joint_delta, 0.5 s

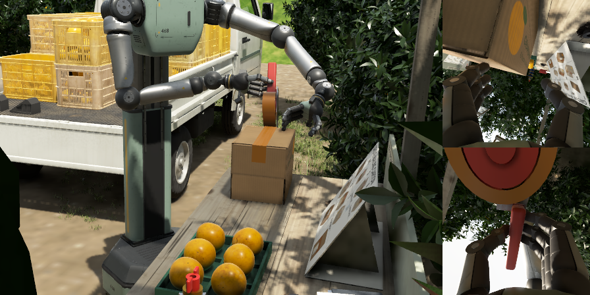R joints 13 7 -68 107 29 -21 -125, 498 209 350, 78 63 -1, -48 58 -65, 17, tips 0 -19 145, 23 20 145, 0 16 147, -23 12 145. L joints 74 33 -112 49 -1 50 -9, 726 147 227, 24 -85 -46, 91 36 -19, 90, tips 0 54 145, 23 -54 147, 0 -53 147, -23 -52 146. Torso joints 864. Base. Camera 1995 -1218 683, -75 60 -28, 62 79 3

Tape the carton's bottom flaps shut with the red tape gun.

R489478501561517444490485t500521491i500471486m500491497r500493497 L508509494524498478491499t500499500i500508500m500500500r500501501 B500500500
